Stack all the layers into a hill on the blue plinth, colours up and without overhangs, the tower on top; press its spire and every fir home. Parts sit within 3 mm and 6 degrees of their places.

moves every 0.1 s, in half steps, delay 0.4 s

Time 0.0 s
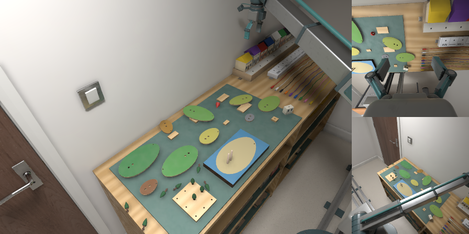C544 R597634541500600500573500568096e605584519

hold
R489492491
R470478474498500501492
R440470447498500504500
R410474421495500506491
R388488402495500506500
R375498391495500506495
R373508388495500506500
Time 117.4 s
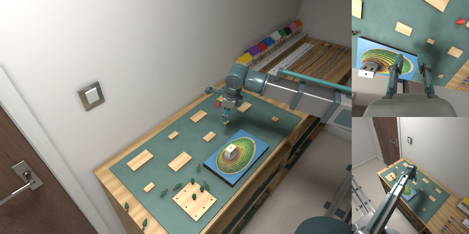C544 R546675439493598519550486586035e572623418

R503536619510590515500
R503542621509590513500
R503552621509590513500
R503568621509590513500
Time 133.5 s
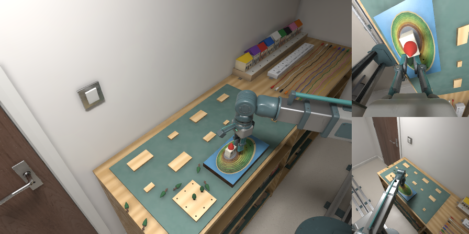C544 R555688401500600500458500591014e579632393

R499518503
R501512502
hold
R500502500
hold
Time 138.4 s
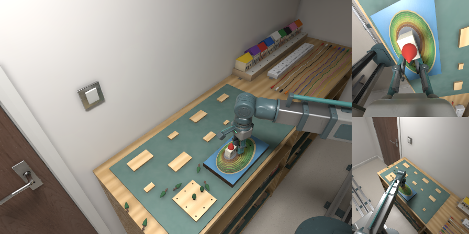C544 R555691401500600500457500590023e579634393

R403438433500484500505
R387480415500478500500
R383512406500474500500
R389542404500474500500
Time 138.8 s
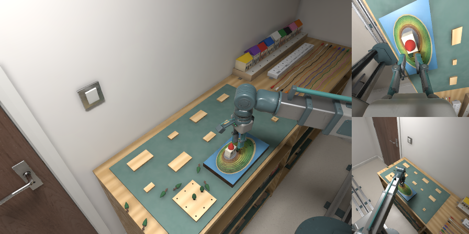C544 R551676399500600500456500590026e573621391

R399562404500474500500
R411582408500476500500
R424596416498480501503
R443600434498486501500
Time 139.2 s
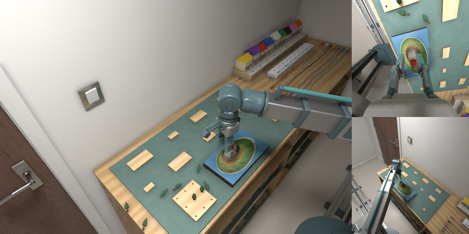C544 R535672387500600500446500584028e559619382

R464592457
R483562478500496500500
hold
hold
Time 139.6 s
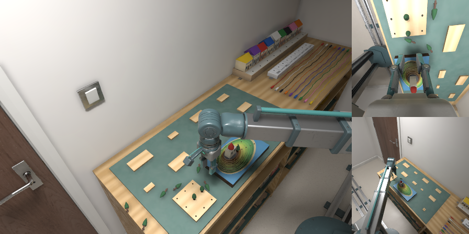C544 R519684372501600501435500576028e543629369

hold
R500500500
hold
hold
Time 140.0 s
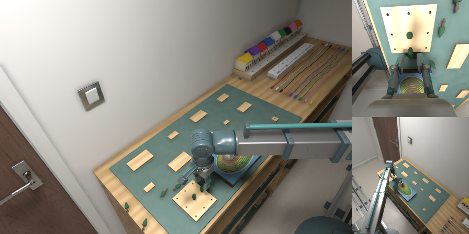C544 R514697366501600500432500573031e539640364

hold
R500516500498500501497
R500530500
R500542500
R500544500
R500540500
R500530500
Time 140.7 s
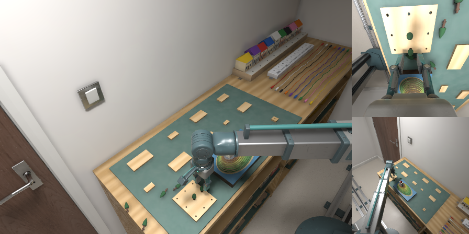C544 R514699366500600500432500573028e539641364

R500518500
hold
hold
hold
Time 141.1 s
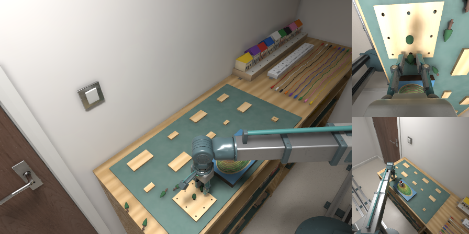C544 R514706366500600500432500573028e539647365

R500500500501500502471
hold
hold
hold
hold
